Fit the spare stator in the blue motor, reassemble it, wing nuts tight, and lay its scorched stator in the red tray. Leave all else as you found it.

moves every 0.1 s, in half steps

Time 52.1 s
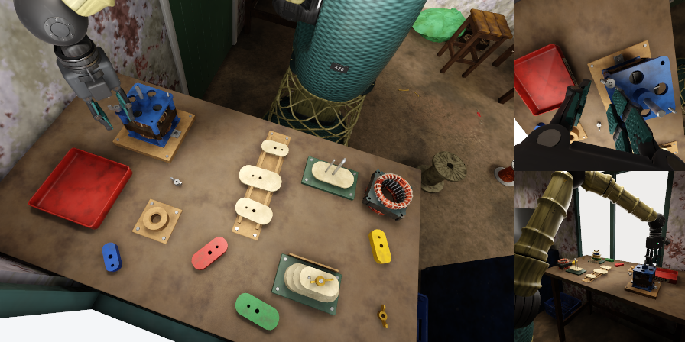C563 R426624345499600499584501555039e520516402

R477506545501518498500
R495510533501528498500
R507502516500520500500
R504498506
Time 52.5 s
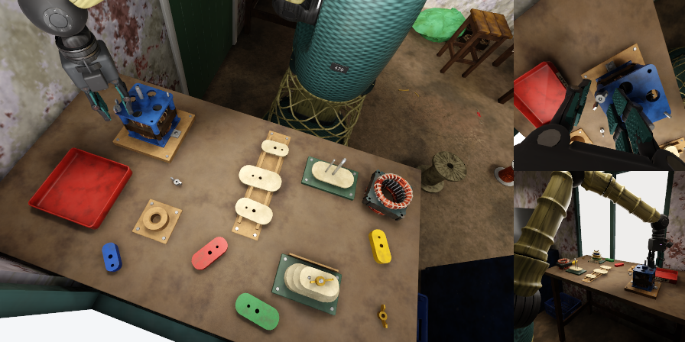C563 R424625351500600499590500543039e520515403

hold
R500500500502500501500
hold
R503498499500500500460
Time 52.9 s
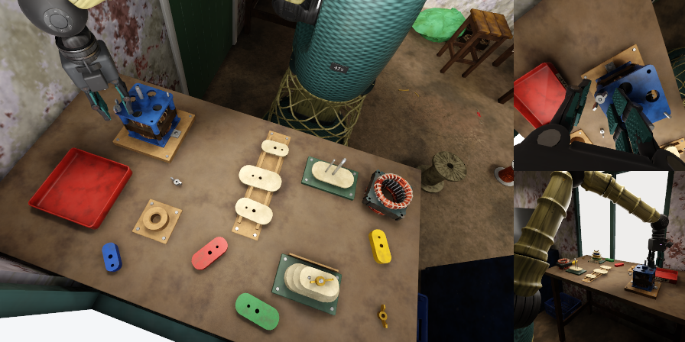C563 R424625351500600500591500542039e521516403

R500500500500498500500
R502500501500488500500
R502498501500452500500
R500498500500414500500e447474561
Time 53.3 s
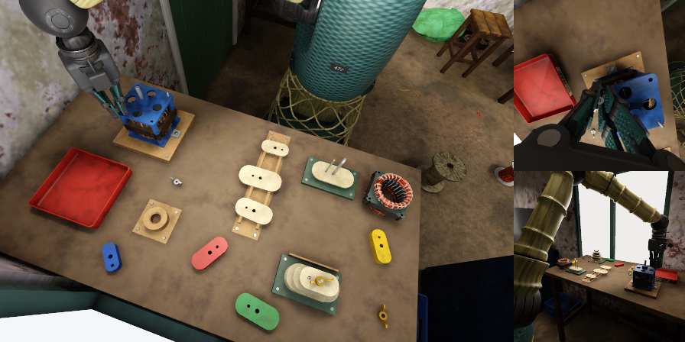C563 R424626351500600500583500556009e518514406

R500496500500396500500
R500496500500394500500
R500494500500408500500
R501494498498424499500
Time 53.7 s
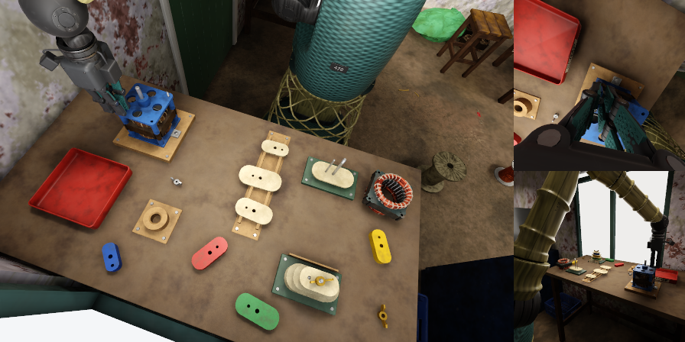C563 R424626351500600500515500599008e505510420

R501492498498442499500
R499494502500460500500
R500498500500480500500
R500500500500494500500
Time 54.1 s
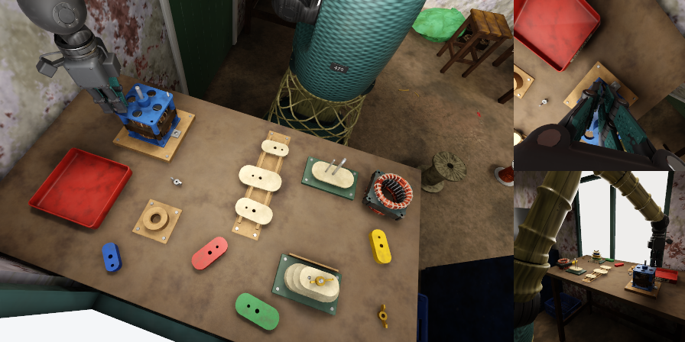C563 R424625351500600500489500599008e499509426

hold
hold
R502478501
R503458497500502500500
R511454483500506500500
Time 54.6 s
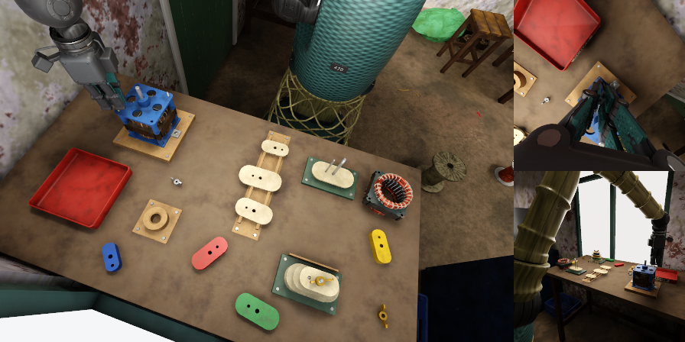C563 R424620351500600499490501599008e501508428

R521466463500512500500
R532486442502522501500
R541504426500530500500
R547522417500532500500
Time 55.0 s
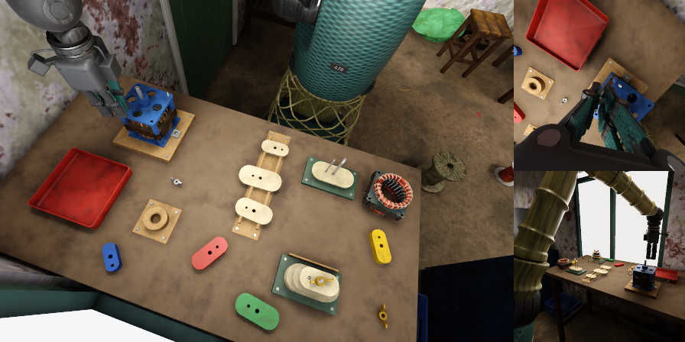C563 R431617340500600500506500600008e508510418

R542538422500530500500
R536558433498526499500
R532574444498522499500
R523584460497516501500
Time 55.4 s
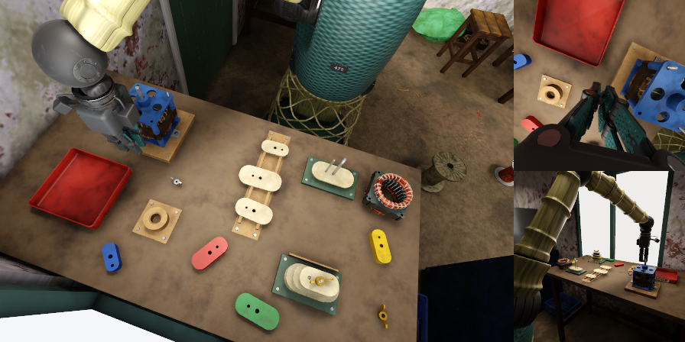C563 R439629325500600500526500597008e513517403

R516586472499510502500
R510584487500506500500
R504582495
R501572498
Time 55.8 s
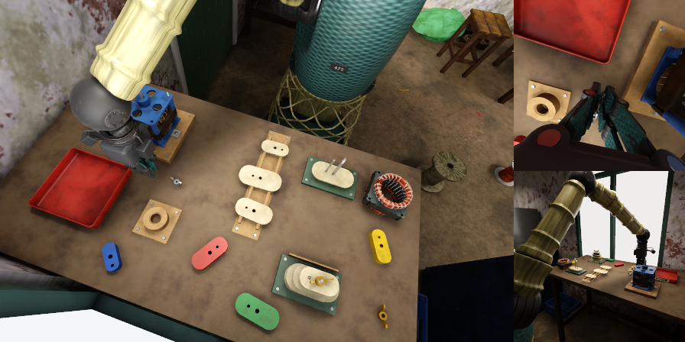C563 R441647320500600500531500595008e512525394

R500556500
R502540501e483512493
R502526501e488508497
R499512502
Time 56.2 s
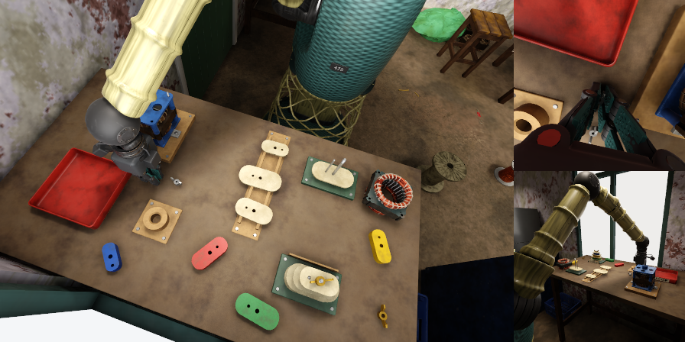C563 R441657320500600500531500595008e508528391

R500506500
R499506502500500500500
hold
R499506502500500500527
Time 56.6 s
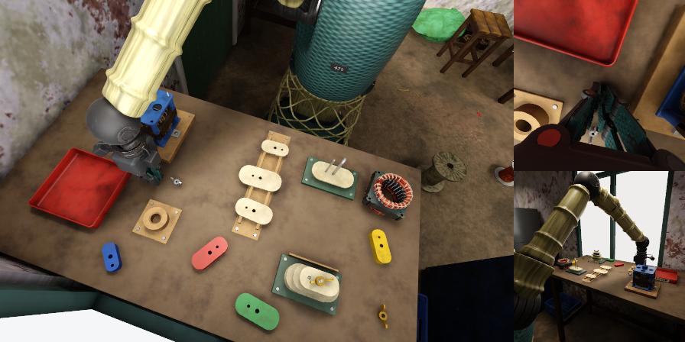C563 R441657320500600500531500595008e508528391

R499502502
R499498502
hold
hold
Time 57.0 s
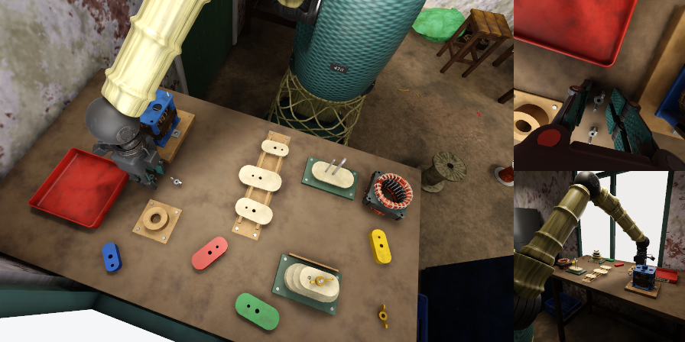C563 R441657320500600500531500595036e508528391

hold
R503500499
hold
hold
hold
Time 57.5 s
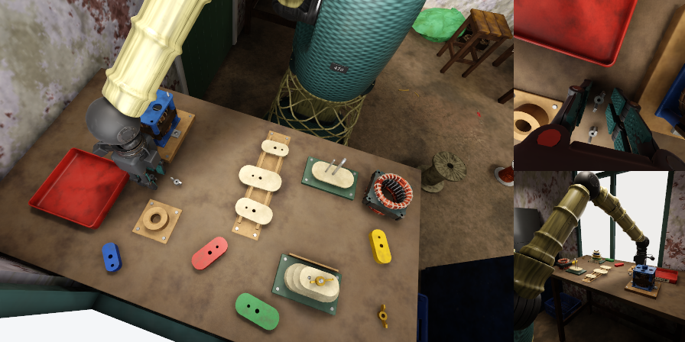C563 R441657320500600500531500595036e508528391

R500474500
R500448500
R501418503
R501400503500500500520
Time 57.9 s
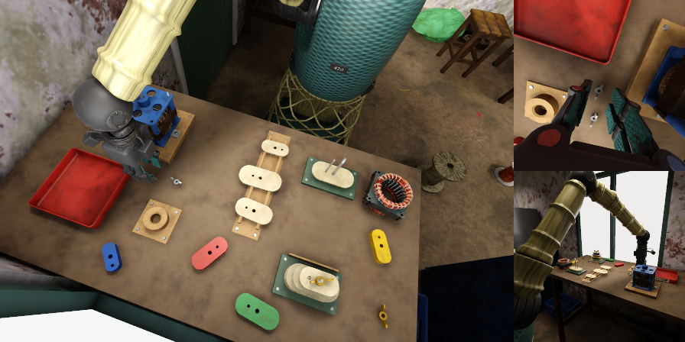C563 R441644321500600500531500595036e511524395

R501392509
R500392517
R498396532
R496406548
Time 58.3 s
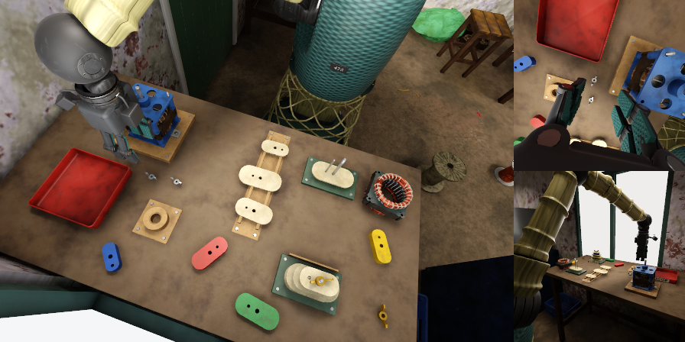C563 R441621326500600500531500595056e517515405

R493422571
R492438588500502500500
R492456598
R492470600
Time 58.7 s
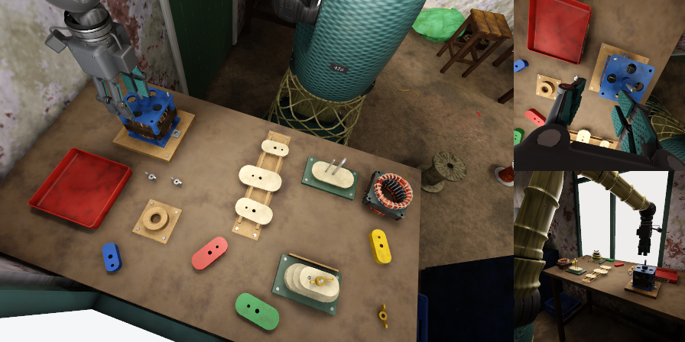C563 R439608345500600499532501595056e521506420

R492488588
R495504569
R499530540
R498550516
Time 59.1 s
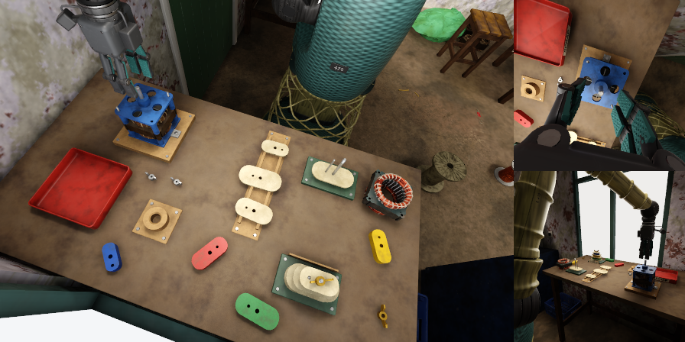C563 R439610358500600499532501595056e522502430

R498562504
R499560502
R501552503
R500540500
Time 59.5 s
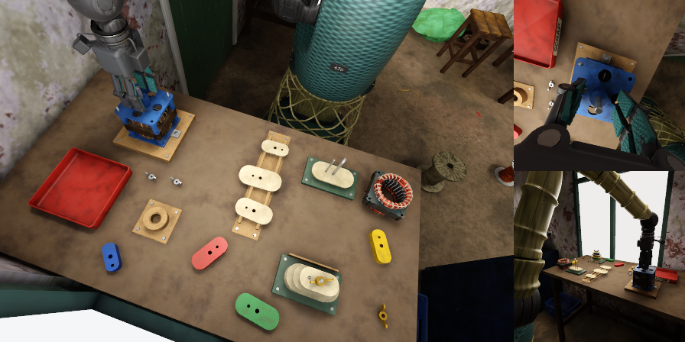C563 R438624358500600500532500595056e518504426

R502522496
hold
hold
R502500501500500500460
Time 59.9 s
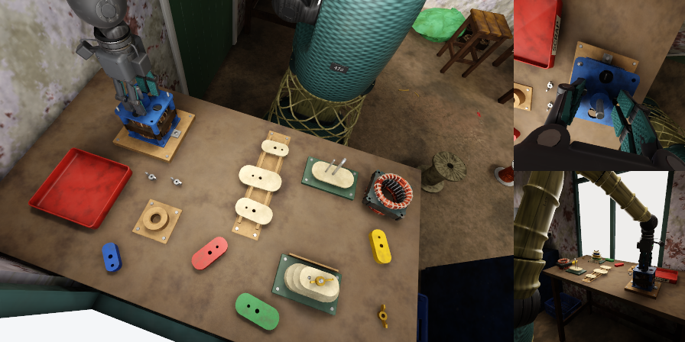C563 R438626358500600500532500595055e517505425

R500502500500500500460
R500500500500500500460
R500498500500500500472
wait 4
R502496501
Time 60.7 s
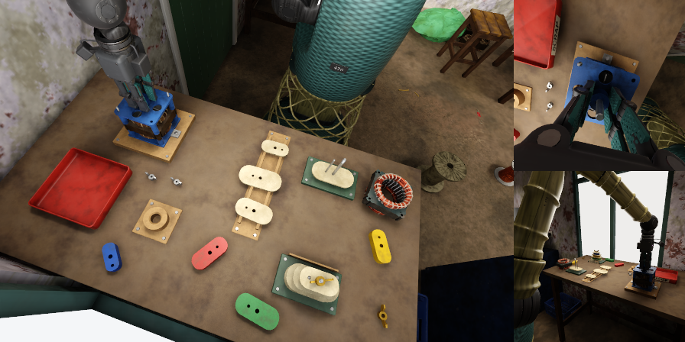C563 R438626358500600500532500595026e517505424

hold
hold
hold
R500476500
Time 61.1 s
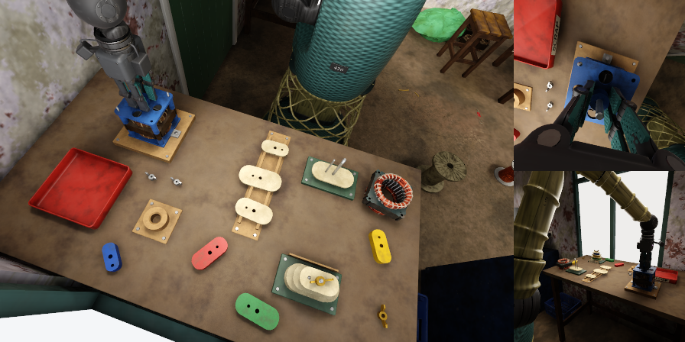C563 R438625358500600500532500595026e517505425

R502450501
R504432502
R503424499e517486526
R501418498
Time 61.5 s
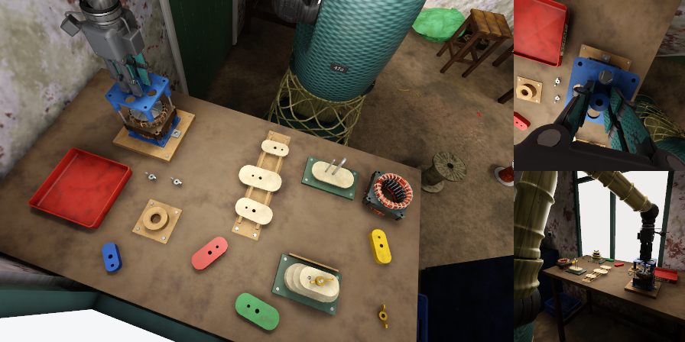C563 R439611358500600500532500595026e521502429

R503416499
R514426497
R530442491
R557466482
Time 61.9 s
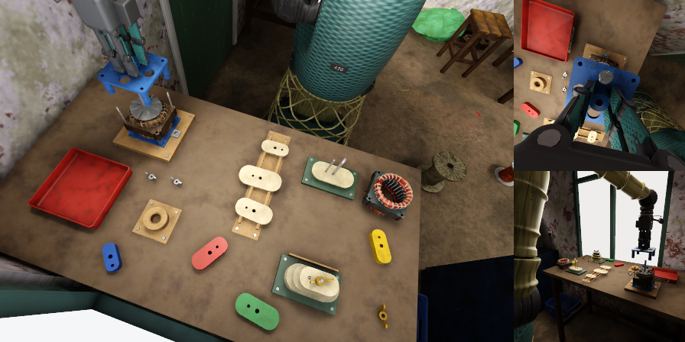C563 R443596357500600499532501595026e527500433

R581488475
R596508470
R596522470
R592538470
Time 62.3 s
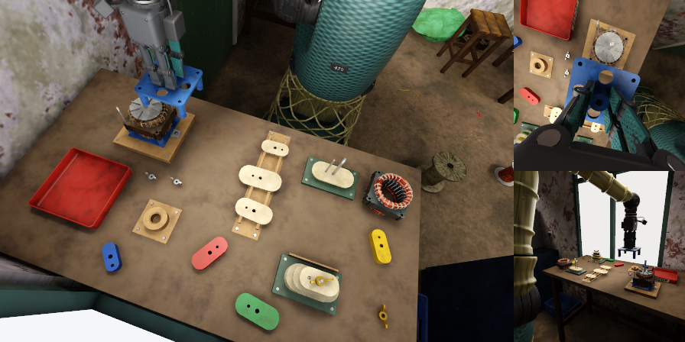C563 R463599350499600500532500595026e541499432

R584554474
R567574480
R545590486
R525598493
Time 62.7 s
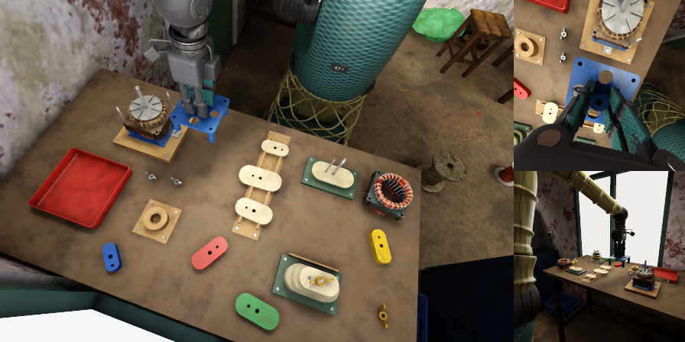C563 R476617346500600500532500595026e548502426

R510598497
R504592500
R503584499
R502570501
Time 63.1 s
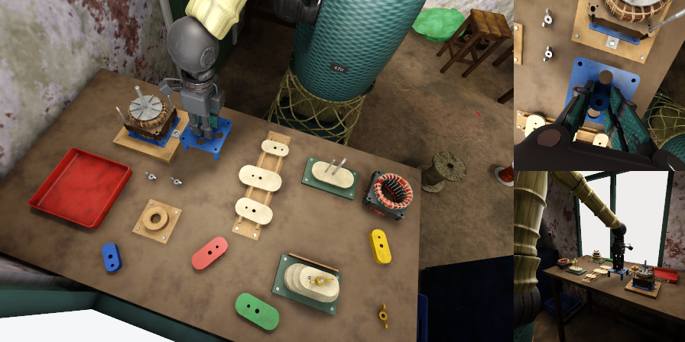C563 R477637346500600500531500595026e543505417

R500554500
R501538503
R501526503
R500512500
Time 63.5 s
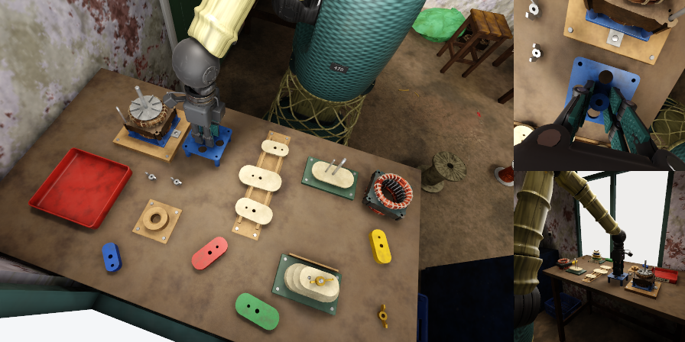C563 R477645346500600500532500595027e540508413

hold
R500502500
hold
R502502501500500500529
R500500500
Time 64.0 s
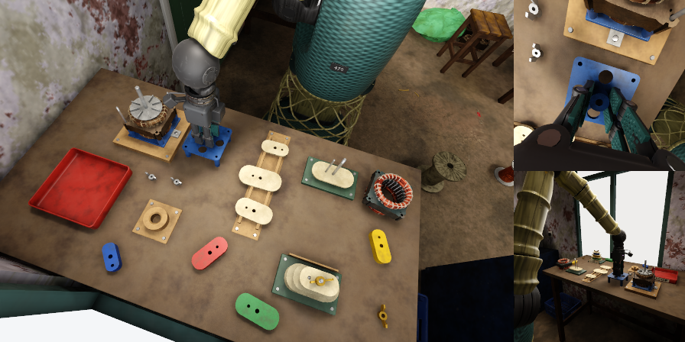C563 R477645346500600500532500595035e539508413

R500496500
hold
hold
hold
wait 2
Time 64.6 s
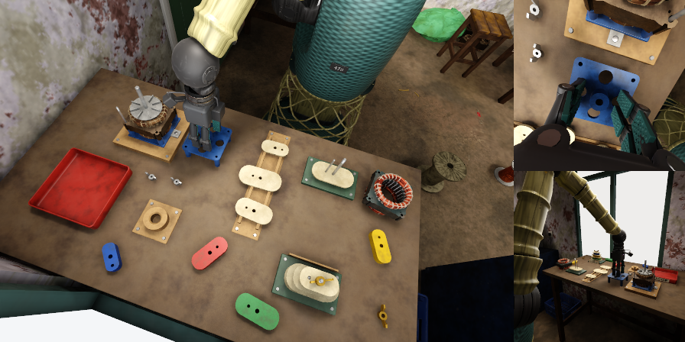C563 R477644346500600500532500595056e540508413

R502478501
R500452500500500500474e514486525
R493426501e515482536
R484414507e514480540
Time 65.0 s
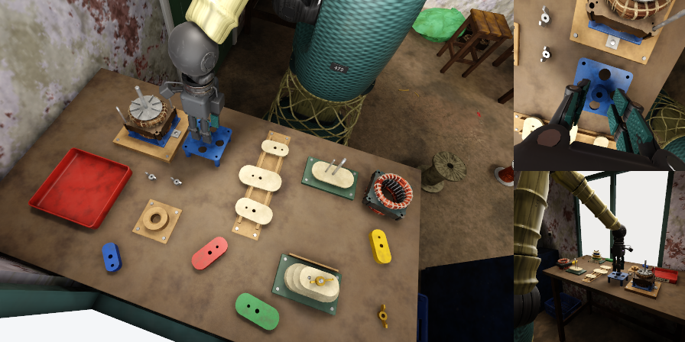C563 R477635346500600499531501595031e542505418

R468412511e505482541
R451414515e489484537
R436426519e475488531
R426438524e464490524
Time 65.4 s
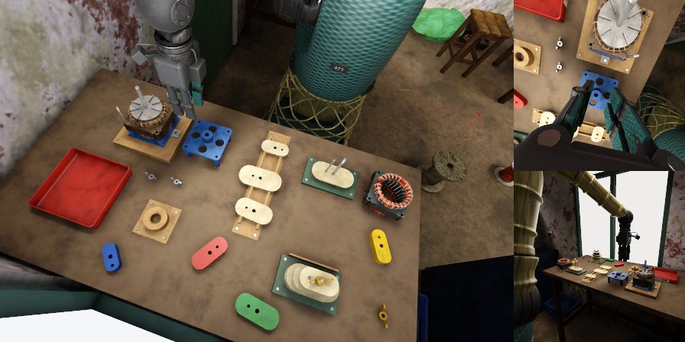C563 R466616349500600499532501595030e540502426

R418450527e456494519
R411458527e448496516
R409472528e443500512
R413484529e443504507
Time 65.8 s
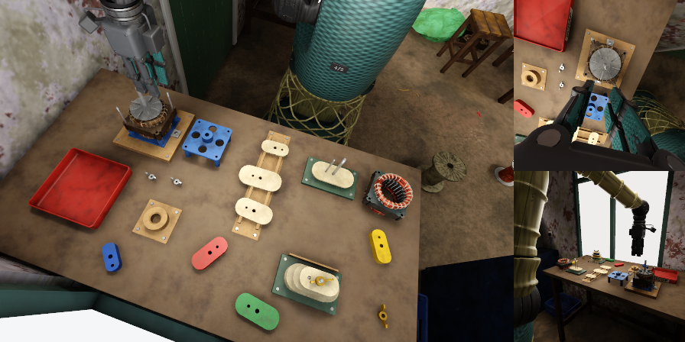C563 R447607355501600499532500595030e529501430

R427496524e454506503
R448506516e464506498
R470528509e473506491
R488546504e482508486
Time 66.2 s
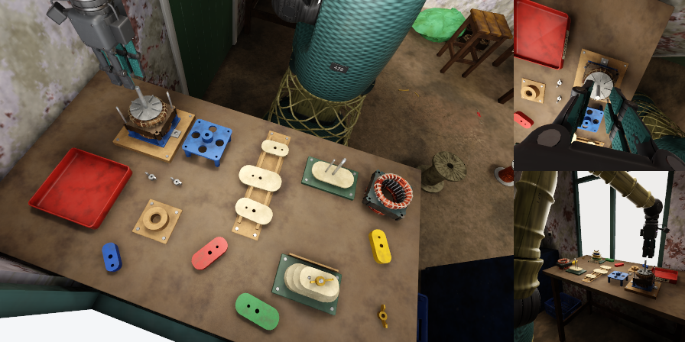C563 R435609359501600500532500595030e520502430

R497556501e485510483
R502556501e486510481
R502550501e487508484
R501538498e490508487
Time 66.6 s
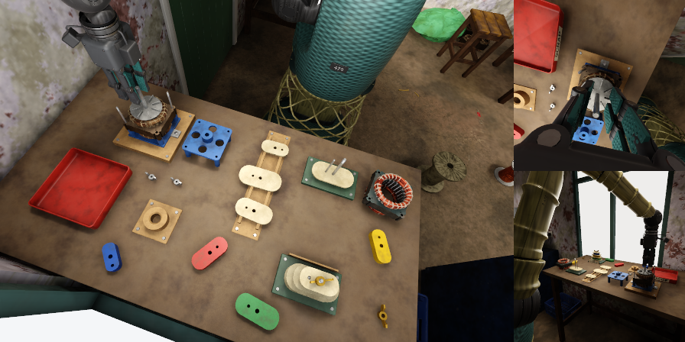C563 R435621360500600500532500595030e516504426

R503520499e496504494
Re499500497
hold
R500498500500500500470
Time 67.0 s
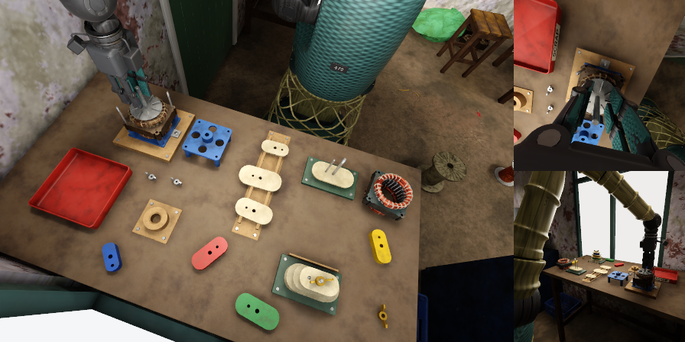C563 R435624359500600500532500595030e515505425

hold
hold
hold
hold
hold
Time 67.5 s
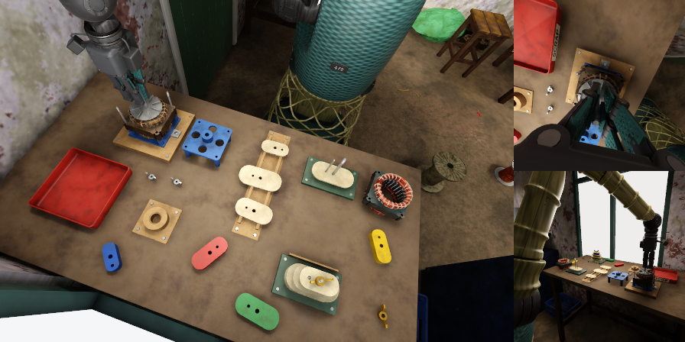C563 R435624359500600500532500595009e515505425

R503476499
R503452499
R502426501
R502412501
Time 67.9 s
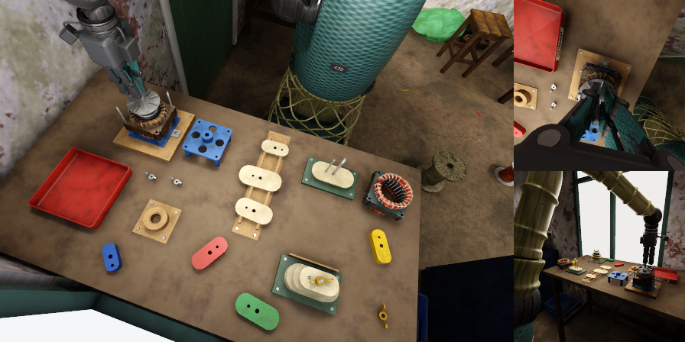C563 R435616359500600500532500595009e518503427

R500408500
R502412501
R503420497
R503432488
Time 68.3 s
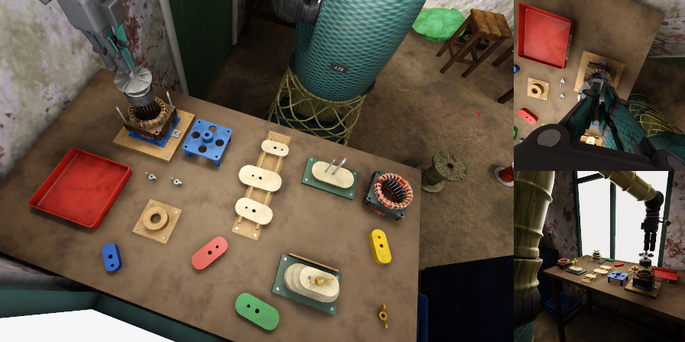C563 R435598359500600500532500595009e523501432

R506456464
R512476440
R517490416
R520494404
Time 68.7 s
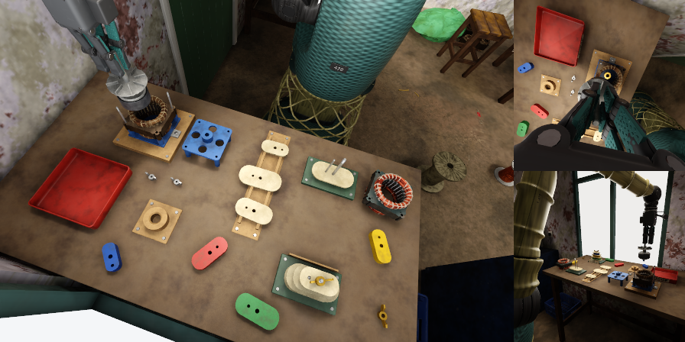C563 R437592347500600500532500595009e523503425

R519502400
R519508400
R522518399
R521528401
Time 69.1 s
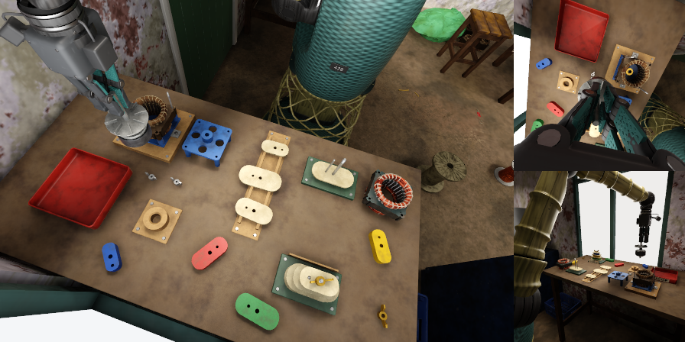C563 R441594325500600500532500595009e522510411

R520536404
R518540408
R520542409
R518544412
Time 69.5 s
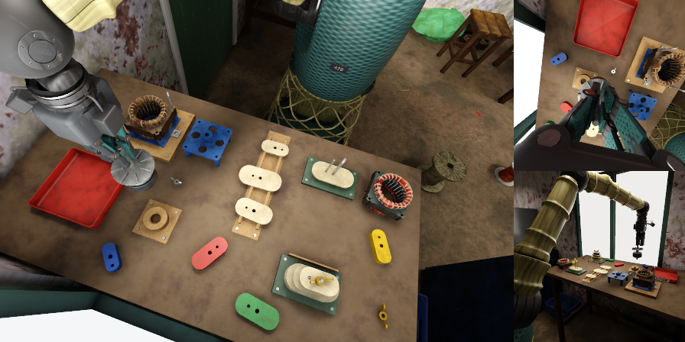C563 R445604304500600500532500595009e519521396

R514550428
R510556450
R505548476
R502534494
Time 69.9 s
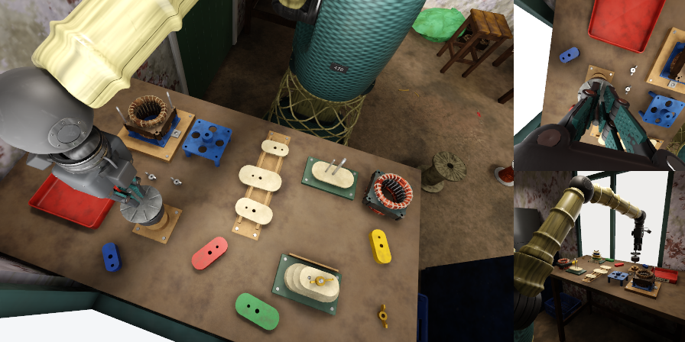C563 R447617292500600500532500595009e518530386

R501514503
hold
hold
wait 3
R501494503
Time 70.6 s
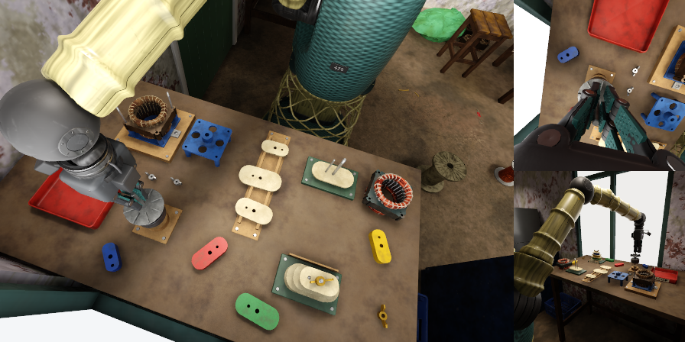C563 R447619292500600500532500595009e517530385

hold
hold
hold
R499508502
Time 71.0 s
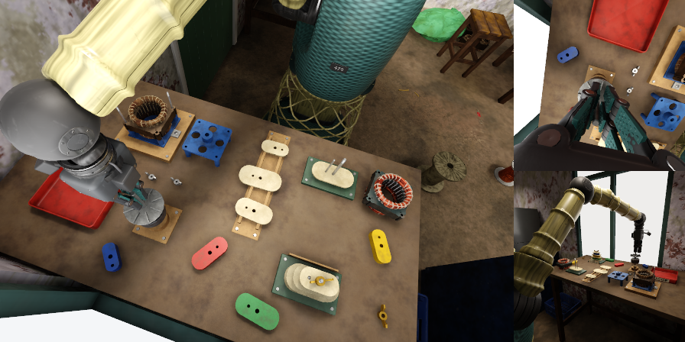C563 R447619292500600500532500595009e517530385

R497522503
R497530503
R499526502
R501522503
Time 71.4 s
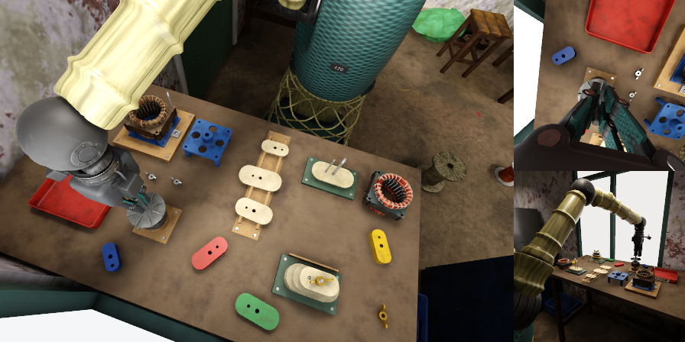C563 R446627292500600500532500595009e516532384

R504516502
R502506501
R502504501
hold
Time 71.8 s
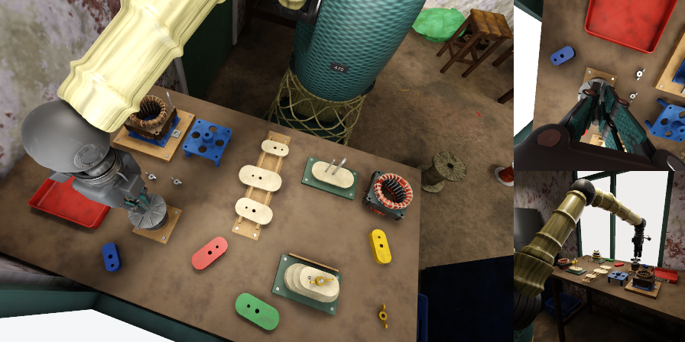C563 R446628293500600499532500595009e516532384

hold
R504502502500500500520
R504498502
R502496501
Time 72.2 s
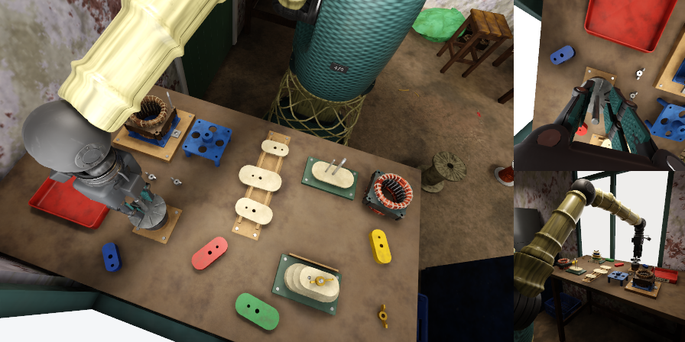C563 R446628293500600499532500595030e516532384

hold
hold
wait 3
R499500502
hold
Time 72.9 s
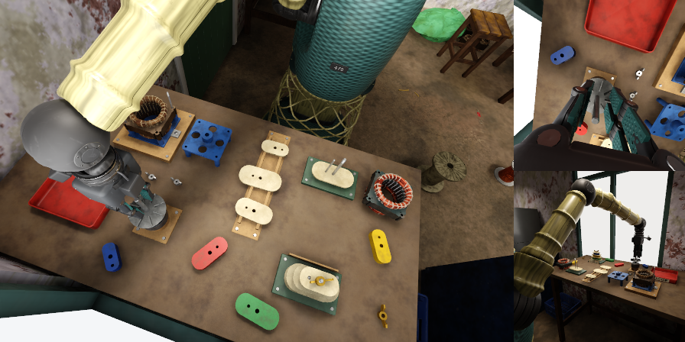C563 R446628293500600499532500595029e516532384

R503500499
hold
hold
R500500500
hold
